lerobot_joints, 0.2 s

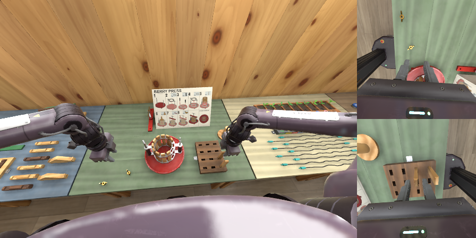R joints 93 65 -124 116 -61 -12 49, 369 -289 149, 0 0 -100, -100 3 0, 29. L joints 110 65 -129 122 -68 -4 51, 377 284 221, 1 0 -100, 100 -3 1, 34. Torso joints 894. Base. Camera 130 -8 779, 61 -6 -79, -10 -99 0
{"right_j1.pos": 92.9, "right_j2.pos": 64.5, "right_j3.pos": -123.6, "right_j4.pos": 115.6, "right_j5.pos": -61.0, "right_j6.pos": -11.9, "right_j7.pos": 49.5, "right_grip.pos": 26, "left_j1.pos": 110.3, "left_j2.pos": 65.4, "left_j3.pos": -128.9, "left_j4.pos": 122.0, "left_j5.pos": -68.0, "left_j6.pos": -3.6, "left_j7.pos": 51.3, "left_grip.pos": 31, "t1.pos": 894.3, "forward.pos": 0.0, "left.pos": 0.0, "turn_left.pos": 0.0}

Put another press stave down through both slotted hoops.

{"right_j1.pos": 90.8, "right_j2.pos": 63.5, "right_j3.pos": -124.0, "right_j4.pos": 113.9, "right_j5.pos": -58.8, "right_j6.pos": -12.7, "right_j7.pos": 48.5, "right_grip.pos": 0, "left_j1.pos": 110.3, "left_j2.pos": 65.4, "left_j3.pos": -128.9, "left_j4.pos": 122.0, "left_j5.pos": -68.0, "left_j6.pos": -3.7, "left_j7.pos": 51.3, "left_grip.pos": 31, "t1.pos": 894.3, "forward.pos": -0.1, "left.pos": 0.0, "turn_left.pos": 0.0}
